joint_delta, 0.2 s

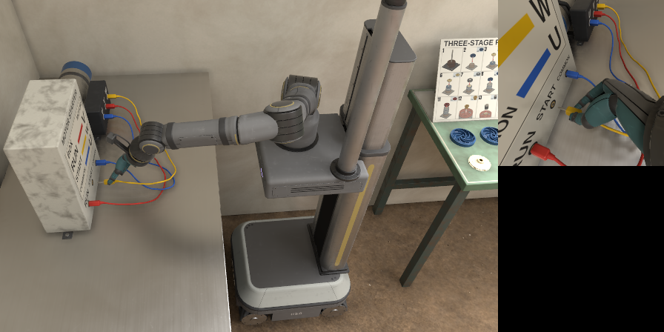R joints -74 66 -77 90 54 46 111, 596 171 55, 66 35 -66, -3 -87 -50, 2, tips 13 27 104, 14 47 105, 5 37 53. Torso joints 557. Base. Camera 357 981 943, -11 -68 -73, -99 12 4

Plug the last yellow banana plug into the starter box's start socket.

R519508503476499511514499t503524489i505477488m500500500
